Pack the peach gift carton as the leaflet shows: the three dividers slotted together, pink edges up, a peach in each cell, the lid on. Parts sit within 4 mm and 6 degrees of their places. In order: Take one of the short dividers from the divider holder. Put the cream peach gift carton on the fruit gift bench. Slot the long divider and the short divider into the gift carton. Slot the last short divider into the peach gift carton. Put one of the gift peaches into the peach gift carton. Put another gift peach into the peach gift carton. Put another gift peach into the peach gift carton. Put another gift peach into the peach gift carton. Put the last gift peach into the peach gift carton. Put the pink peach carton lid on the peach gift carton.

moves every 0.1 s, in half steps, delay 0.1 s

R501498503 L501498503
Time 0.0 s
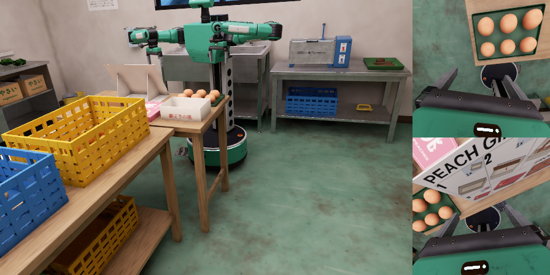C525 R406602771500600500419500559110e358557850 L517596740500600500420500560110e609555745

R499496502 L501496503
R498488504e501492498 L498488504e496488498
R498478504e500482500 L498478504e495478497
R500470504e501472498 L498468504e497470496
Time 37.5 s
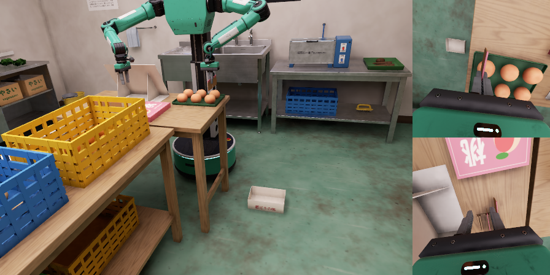C525 R371615714500600499466499406040e341537795 L509621704501600499406501534002e593522718

B481563501
B482559500
B483553500
B484546500
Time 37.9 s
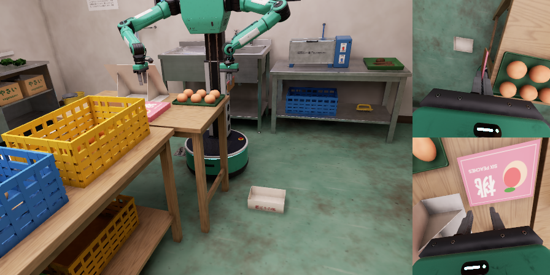C525 R400616709500600500467500406040e368537794 L538624700500600500406500534002e619522716

B487537500
B491528500
B495518501
B498508500
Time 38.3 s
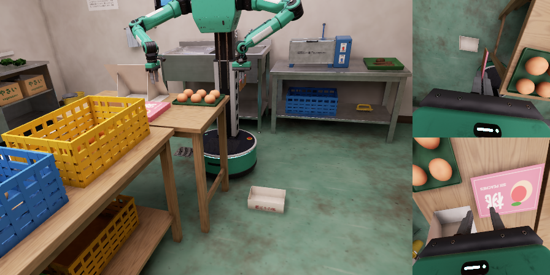C525 R415616709500600500467500406040e381538793 L553623700500600500406500534002e632522716

B499504500
B499507500
B499514500
B499520500
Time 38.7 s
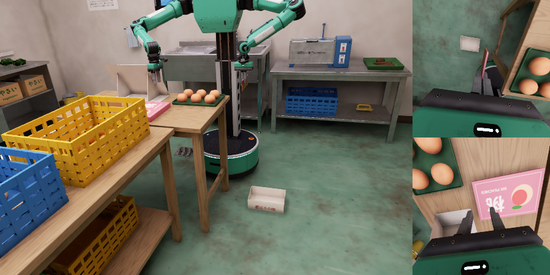C525 R417616709500600500466500406040e384537792 L554623700501600500406501534002e636522715

B499526500
B499532500
B498537500
R501498503 B498541499
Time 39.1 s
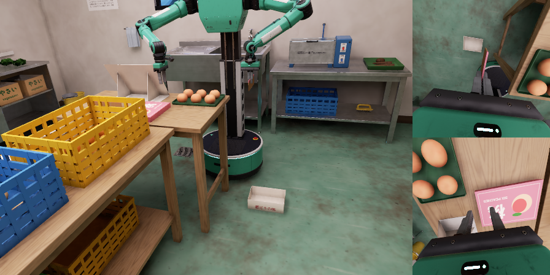C525 R430616705500600500467500406040e397537788 L567623696500600500406500534002e649522711

B498546499
B497551500
B497556500
B497560500
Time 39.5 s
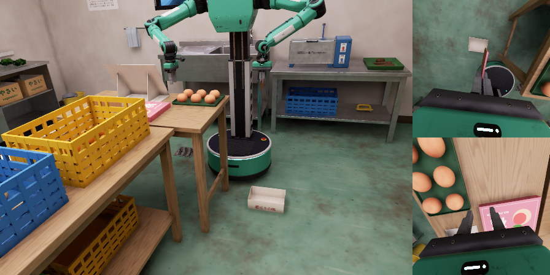C525 R449616699500600500467500406040e418537782 L586623690501600500406501534002e669522705

B497563500
B497566500
B497568500
B496571500
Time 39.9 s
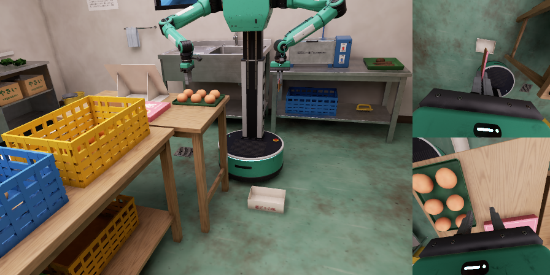C525 R475616691500600500466500406040e445537774 L613623682500600500406500534002e696522697

B496572500
B496574500
B496574500
B496575500
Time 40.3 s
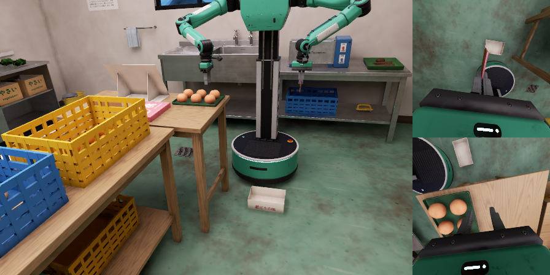C525 R506616682500600500466500406040e475537765 L643623673500600500406500534002e727522688

B496574500
B496574500
B497573500
B497571500
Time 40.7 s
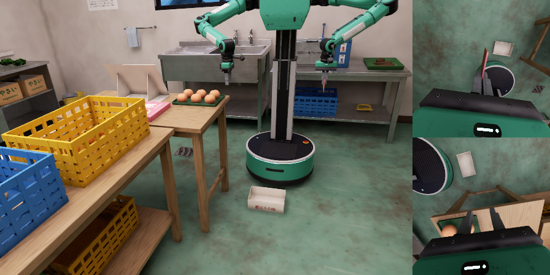C525 R536616672500600500466500406040e506537756 L674623663500600500406500534002e757522678

B496569500
B496566500
B497563500
B497560500
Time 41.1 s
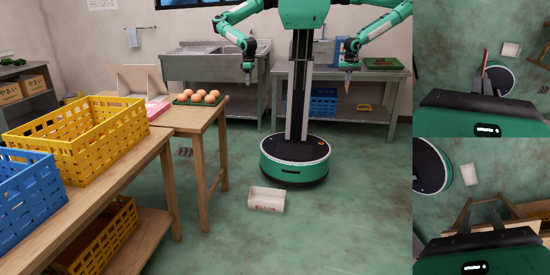C525 R565616664500600500466500406040e533537747 L702623655500600500406500534002e785522670

B497556500
B498552500
B498547500
B498543500
